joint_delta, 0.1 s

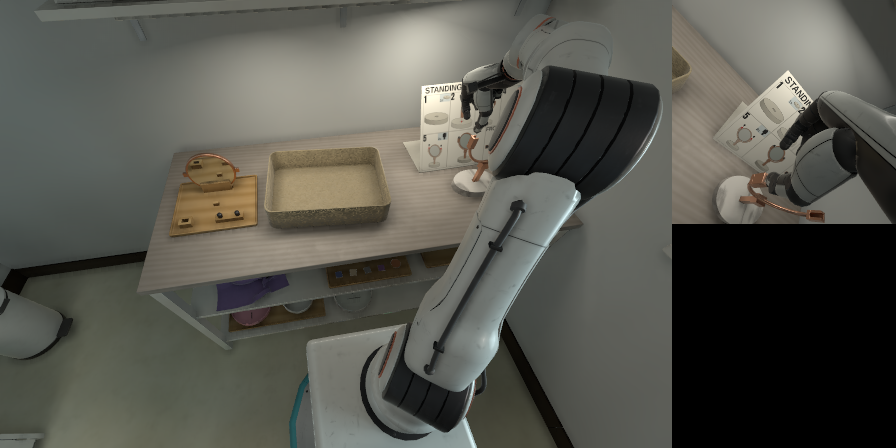R joints 35 21 83 9 45 -65, 669 -370 1054, 3 -24 -97, 100 3 3, 24, tips 21 35 176, 22 99 178, 9 61 104, -14 58 92, -30 55 84. Torso joints 468. Base. Camera 14 143 1526, 59 -10 -80, -16 -99 0

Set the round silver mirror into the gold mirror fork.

R448466531443496587501t500499500i499499500m500500501r500499501l501500500 B500500500
